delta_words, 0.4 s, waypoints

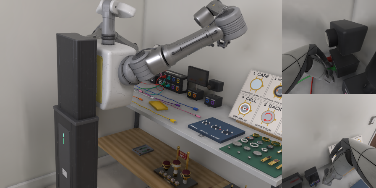R 432 259 1649, 6 81 58, 99 0 -10, 22, tips 15 24 122, 17 77 124, 7 47 80, -11 44 71. L -2 625 2340, 36 88 30, 63 0 -77, 0, tips 18 -39 123, 20 -60 124, 7 -49 67, -11 -47 59. Base. Camera 655, 2 32 95, 100 -6 0

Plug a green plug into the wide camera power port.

R right 1 tipaway 0 open 1t500499500m499500499r500500500 L left 9 up 19 near 8 open 4t500504499i499496499m500500501r500500501 B500500500
